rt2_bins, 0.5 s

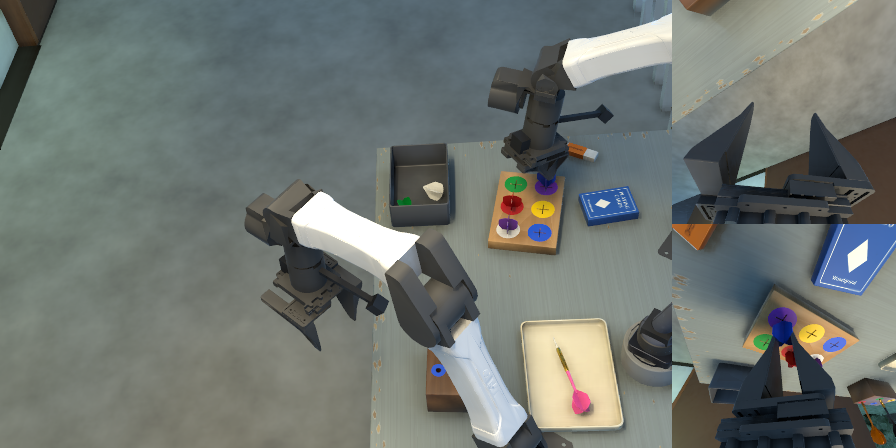R 324 -220 64, 6 17 -98, -93 37 0, 18. L 399 299 128, -1 6 -100, 10 99 6, 75. Camera -245 841 1323, 49 -45 -75, -77 -62 -13

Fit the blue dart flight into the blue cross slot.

0 99 191 140 128 128 134 198 128 128 128 128 128 128 0
